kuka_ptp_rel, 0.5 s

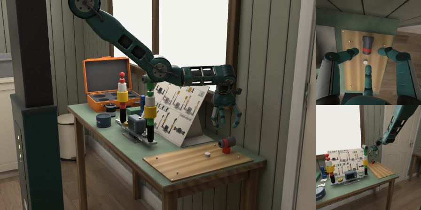R joints 19 41 49 43 -82 89, 626 -103 130, 14 -1 -99, -39 -92 -5, 55, tips 0 -36 152, 31 18 152, -31 18 152. Torso joints 735. Base. Camera -346 -1297 635, 46 85 -27, 88 -48 0

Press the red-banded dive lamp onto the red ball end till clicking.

PTP_REL {A1 0.00, A2 -0.18, A3 1.36, A4 -0.10, A5 -0.86, A6 0.79}
GRIP(55.6)
SET_torso({t1 -31.8})
